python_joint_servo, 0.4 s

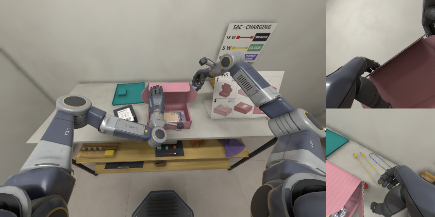R joints 42 83 -66 68 75 -69 24, 654 -220 205, -2 27 -96, 100 7 -1, 46, tips 15 16 125, 21 77 125, 4 77 125, -12 78 121, -28 80 109. L joints 11 82 -117 101 -20 -97 114, 566 -5 191, 87 -1 -49, -49 0 -87, 96, tips 15 13 123, 21 -105 124, 4 -107 125, -12 -107 121, -28 -104 102. Torso joints 587. Base. Camera 115 -4 588, 69 -3 -73, -4 -100 0
right.servo_j([0.733, 1.440, -1.156, 1.195, 1.306, -1.208, 0.413])
right.gripper.move(0.046)
right.move_thumb(0.015, 0.016, 0.125)
right.move_index(0.021, 0.077, 0.125)
right.move_middle(0.004, 0.077, 0.125)
right.move_ring(-0.012, 0.078, 0.121)
right.move_little(-0.028, 0.080, 0.109)
left.servo_j([0.200, 1.427, -2.039, 1.764, -0.352, -1.693, 1.985])
left.gripper.move(0.096)
left.move_thumb(0.015, 0.013, 0.123)
left.move_index(0.021, -0.105, 0.124)
left.move_middle(0.004, -0.107, 0.125)
left.move_ring(-0.012, -0.107, 0.121)
left.move_little(-0.028, -0.104, 0.102)
torso.move(0.587)
base.move(0.000, 0.000, 0.000)

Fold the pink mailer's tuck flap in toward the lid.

right.servo_j([0.737, 1.437, -1.158, 1.203, 1.303, -1.207, 0.415])
right.move_index(0.021, 0.078, 0.126)
left.servo_j([0.202, 1.399, -2.066, 1.798, -0.367, -1.739, 1.987])
left.move_index(0.020, -0.097, 0.127)
left.move_middle(0.004, -0.106, 0.126)
left.move_ring(-0.012, -0.106, 0.121)
left.move_little(-0.028, -0.105, 0.102)
torso.move(0.589)
